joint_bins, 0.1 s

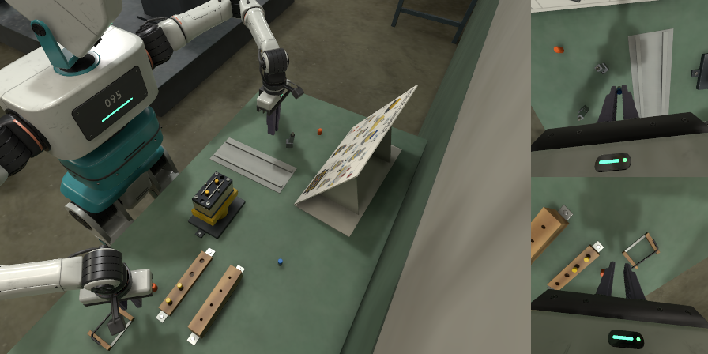R joints 110 60 -119 109 -78 83 92, 390 -309 71, -16 -1 -99, -73 -67 12, 21. L joints 115 72 -117 115 -85 84 41, 395 350 94, 0 0 -100, 0 -100 0, 12. Torso joints 372. Base. Camera 781 -351 882, -31 52 -80, 86 52 1

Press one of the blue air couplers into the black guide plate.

127 123 131 126 127 125 106 50 129 118 131 133 132 127 142 13 128 128 128 128
